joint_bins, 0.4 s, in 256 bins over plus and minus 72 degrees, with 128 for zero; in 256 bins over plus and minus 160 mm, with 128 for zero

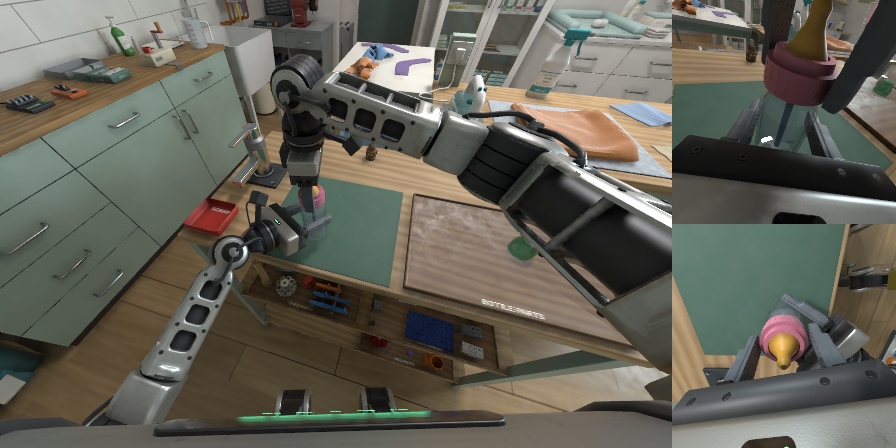R joints 78 2 -75 74 -106 101 163, 463 42 132, 0 0 -100, -100 7 0, 62. L joints 0 14 -17 109 -119 38 -47, 470 35 69, 65 -74 -20, -75 -66 0, 57. Torso joints 438. Base. Camera 116 -2 462, 63 -1 -78, -2 -100 0

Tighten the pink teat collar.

128 128 128 128 128 128 125 153 128 128 128 128 128 128 128 109 128 128 128 128
